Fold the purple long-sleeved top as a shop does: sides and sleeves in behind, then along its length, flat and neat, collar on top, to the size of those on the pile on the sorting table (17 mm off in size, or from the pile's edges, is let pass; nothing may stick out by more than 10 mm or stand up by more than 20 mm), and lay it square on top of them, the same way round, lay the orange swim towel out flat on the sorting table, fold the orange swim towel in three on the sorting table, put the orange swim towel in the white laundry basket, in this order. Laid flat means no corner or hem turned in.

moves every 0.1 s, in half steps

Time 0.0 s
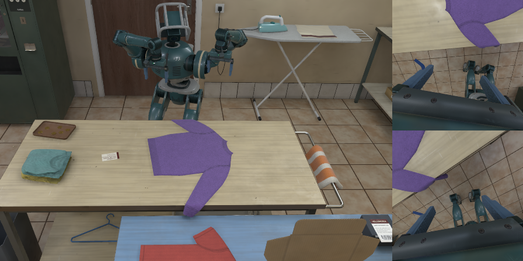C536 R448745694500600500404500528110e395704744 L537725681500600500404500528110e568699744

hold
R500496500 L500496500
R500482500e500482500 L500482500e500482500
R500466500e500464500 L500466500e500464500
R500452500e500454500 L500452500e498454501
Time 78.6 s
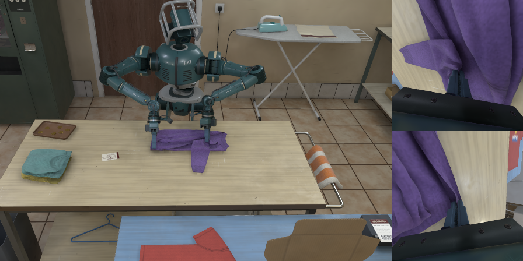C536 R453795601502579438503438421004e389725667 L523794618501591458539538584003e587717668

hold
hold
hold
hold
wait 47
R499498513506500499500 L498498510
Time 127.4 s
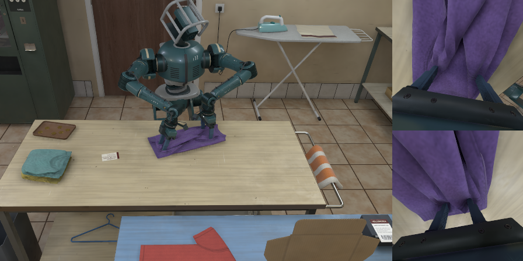C536 R462797607469594486542500409045e417723649 L523798641500600499458500591090e578721687

R512504479500478500500 L485502524502478499500
R513504481499480498500 L486504522502482499500
R509504487497488499500 L491504513500488500500
L496502506
hold
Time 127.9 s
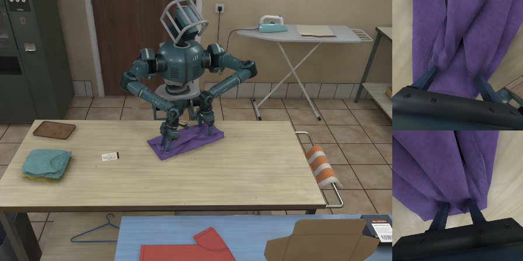C536 R464797603470594482553500415045e419724649 L520798645500600499446501584090e578720688

hold
R505504491499492498500 L493504508503492501500e496492500
R513504485499482498500 L486504517503484501500
R516504482500478500500 L481502522500480500500
R519504483500480500500 L481502522500480500500
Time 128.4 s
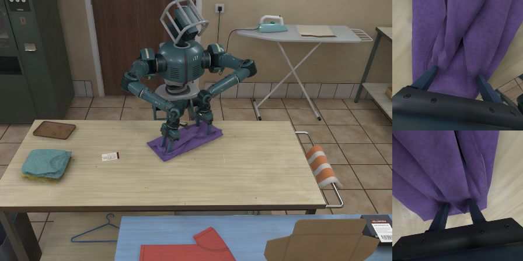C536 R466797601473594479561500421045e420724649 L518798648500600500439500579090e577718687

R519504483499480498500 L483504521500480500500
R519504485499478498500 L480504520500480500500
R518504485499478498500 L480502520500480500500
R520504486500480500500 L479502521500480500500
R521504488500480500500 L478504519500480500500
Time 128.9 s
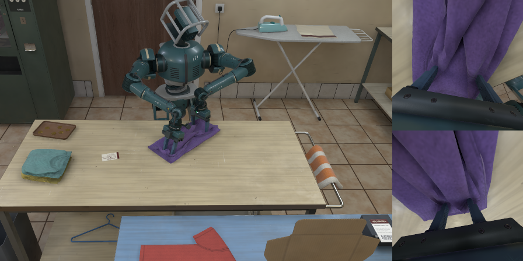C536 R472797597477594475576501435045e422725648 L513798654500600499424501565090e575717687

R523504487499478498500 L477504517501480502500
R521504488499478498500 L477502517501480502500
R522504490499480498500 L477502517502480499500
R525504491499480498500 L477504517502480499500
R525504493499478498500 L476504515500478500500
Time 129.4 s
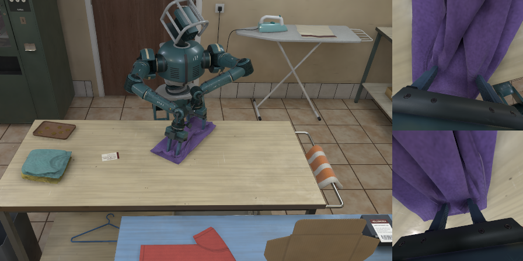C536 R477797595483594471587500450045e425726648 L507798658500600500413500550090e572716685

R524504496500478500500e511498500 L476502515500478500500
R524504496500480500500e509498500 L475502513500480500500
R526502495499480498500e511498500 L475504513500480500500
R525504497499478498500 L475504513500480500500
R526504499499478498500 L473502512501480502500
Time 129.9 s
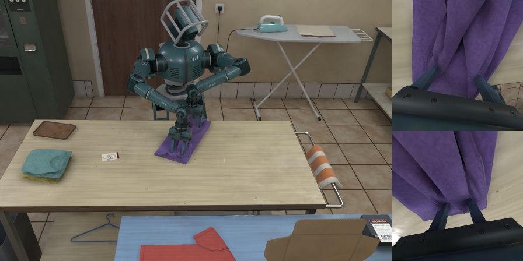C536 R484797594488594468594500467045e427725648 L501797662500600500405501533090e567715684

R526504499500478500500 L474504512501480502500e475492494
R526504499500480500500 L474504510500480500500e475492494
R527504501499480498500 L474502510500480500500e475496494
R528504503499480498500 L473504508500480500500
R527504506499478498500 L473504508500478500500
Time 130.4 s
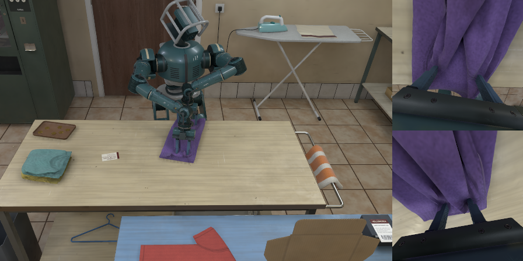C536 R490797594494594466599501485045e430726648 L495798664500600500401501515090e562713682

R527504506502478499500 L473502508500478500500
R527504507502478499500 L473504508501480502500
R528504509501480497500 L474504505501480502500
R526504508499480498500 L476504504500480500500
R515504504 L483504501
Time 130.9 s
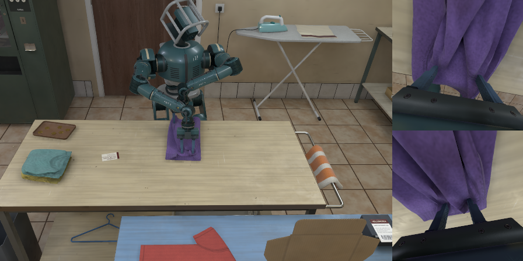C536 R496797596500594465600500501045e431727648 L489798666500600500400500498090e556713681

L492502501500496500500
R503504501
hold
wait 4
R500500500 L499500498
R500486500 L500486500
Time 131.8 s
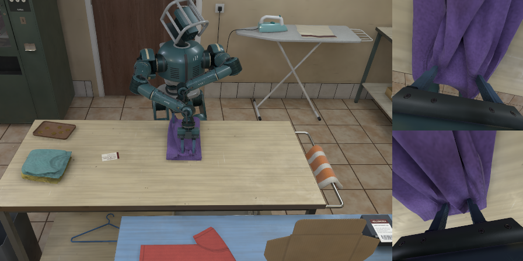C536 R497797596501594465600500503045e431727648 L488797666500600500400500496090e555713681

R500470500 L500468500
R500448500502504499500e495472504 L498450501500504500500
R497434503504510498500e500464504 L500438500498510501500
R492438506507522497500e502464505 L506440499496518502500
R485448511509532496500e498474505 L514450502495526502500
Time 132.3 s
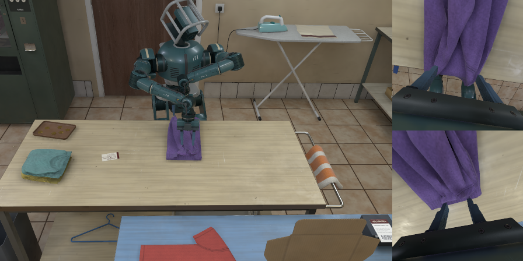C536 R496784597500595468600499495045e431720649 L488785666499600498400500503090e558707684

R479454516512536497500e492476506 L521458504495528502500
R470458522512536497500 L529462507492530501500
R462460528509536496500 L538464507492530501500
R456464533509536496500 L544466511495530502500e553484531
R449466538512536497500 L554470513495528502500
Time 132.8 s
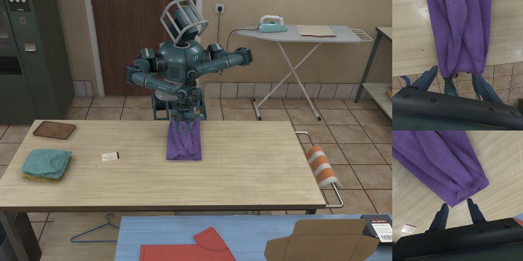C536 R486772604494598479592497460045e425714650 L498774668495600492405498532090e570702690

R444470541512536497500 L559476515494528501500
R437476546512536497500 L566480516494528501500
R434480548511534495500 L569482517494528501500
R433486550509532496500e430490521 L572488518495526502500
R434490549510530498500e434490523 L569492517495524502500
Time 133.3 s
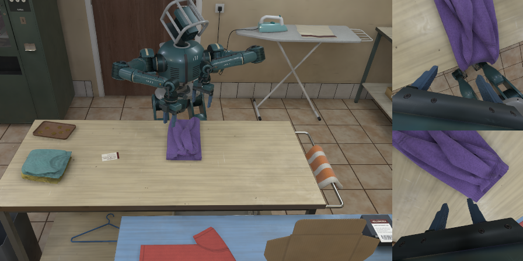C536 R470766617494599489575498434045e408711654 L516769672491599487416499555090e589704702

R446496540508524499500 L558496516496518502500
R460500527506516499500 L543498512497512499500
R479502516504508500500 L522500505499506498500
hold
L500500500500500500500
R499500498500500500500 L500500500
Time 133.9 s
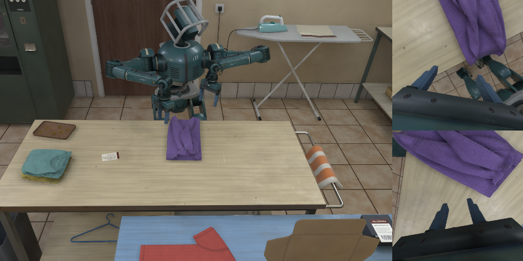C536 R463766622493600494567500426045e400711658 L524769674489598486421500561090e598707710

hold
B499500499
B492502492
B478506480
B462511468
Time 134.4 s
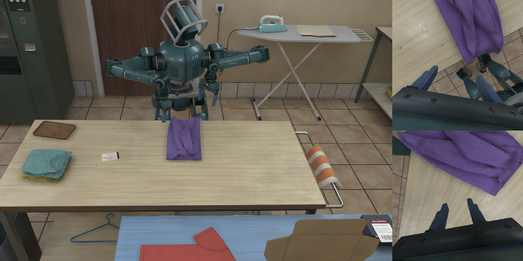C536 R458767628493600495564500424045e397711664 L521769678489599487423500564090e597707711

B450515458
B446516454
B447516454
B454513460
B466510470
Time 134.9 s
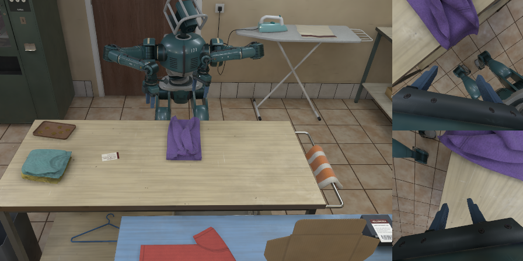C536 R442766659492600495553500415045e386711705 L511769699487598488433500574090e592707721

R501502497 B483505484
hold
hold
hold
hold
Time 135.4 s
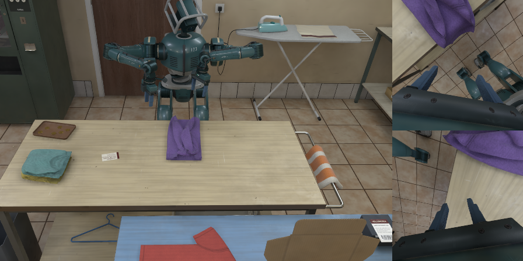C536 R440766664492600495550500414045e385711712 L510769703487598489435500576090e591707722

hold
hold
B498500500
B489501500
B474502499
B461502499
